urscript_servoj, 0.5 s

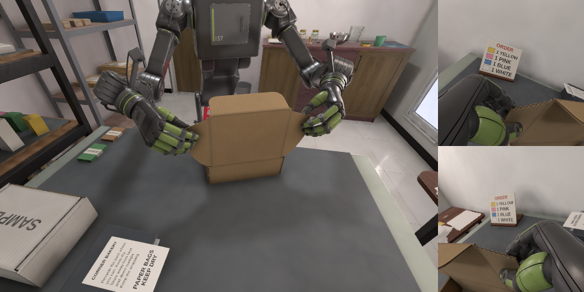R joints 40 22 1 72 71 -71 14, 630 -215 182, 4 85 -53, 100 -1 6, 8, tips 15 35 124, 21 58 125, 4 58 125, -12 59 122, -27 60 110. L joints 40 23 -28 87 56 -48 50, 629 67 180, 13 -84 -52, -99 -13 -5, 8, tips 15 -35 125, 21 -58 125, 4 -58 126, -13 -59 122, -27 -60 110. Torso joints 380. Base. Camera 1009 -226 437, -78 15 -61, 19 98 -1
servoj([0.7013, 0.3921, 0.0186, 1.2608, 1.2413, -1.2365, 0.2375]) # right
rq_move(233) # right
set_thumb([0.015, 0.035, 0.124]) # right
set_index([0.021, 0.058, 0.125]) # right
set_middle([0.004, 0.058, 0.125]) # right
set_ring([-0.012, 0.059, 0.122]) # right
set_little([-0.027, 0.060, 0.110]) # right
servoj([0.7041, 0.4098, -0.4880, 1.5181, 0.9730, -0.8333, 0.8764]) # left
rq_move(235) # left
set_thumb([0.015, -0.035, 0.125]) # left
set_index([0.021, -0.058, 0.125]) # left
set_middle([0.004, -0.058, 0.126]) # left
set_ring([-0.013, -0.059, 0.122]) # left
set_little([-0.027, -0.060, 0.110]) # left
set_torso([0.380])
set_base([0.000, 0.000, 0.0000])

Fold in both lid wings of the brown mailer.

servoj([0.5784, 0.3878, 0.0407, 1.4697, 1.0992, -1.1398, 0.4545]) # right
rq_move(255) # right
set_thumb([0.015, 0.044, 0.123]) # right
set_index([0.021, 0.050, 0.126]) # right
set_middle([0.004, 0.052, 0.125]) # right
set_ring([-0.012, 0.049, 0.122]) # right
set_little([-0.027, 0.050, 0.109]) # right
servoj([0.6419, 0.3746, -0.4702, 1.6282, 0.7155, -0.8631, 1.1048]) # left
rq_move(255) # left
set_thumb([0.017, -0.053, 0.119]) # left
set_index([0.020, -0.048, 0.123]) # left
set_middle([0.005, -0.050, 0.123]) # left
set_ring([-0.013, -0.050, 0.121]) # left
set_little([-0.027, -0.051, 0.109]) # left
